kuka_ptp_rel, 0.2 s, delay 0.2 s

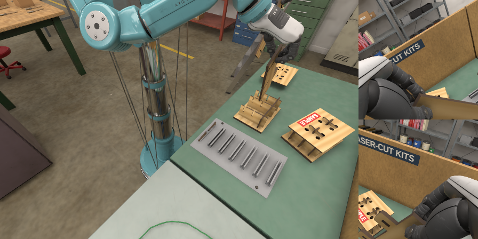R joints 38 11 -38 92 26 -69 51, 529 -9 1357, 0 47 -88, 100 2 1, 0, tips 15 39 124, 21 54 125, 3 55 125. L joints 6 48 0 126 51 -73 30, 419 280 1404, 8 -29 -95, -99 7 -11, 0, tips 16 -38 124, 22 -54 125, 3 -52 124. Torso joints 752. Base. Camera 622 -494 1587, -45 49 -74, 75 66 -2

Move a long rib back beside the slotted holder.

R: PTP_REL {A1 -0.70, A2 -0.88, A3 1.08, A4 -0.05, A5 -0.78, A6 -0.34, A7 -1.02}
R: GRIP(0.0)
L: PTP_REL {A1 -0.37, A2 0.73, A3 -0.03, A4 -0.07, A5 0.36, A6 0.78, A7 0.18}
SET_torso({t1 -18.6})
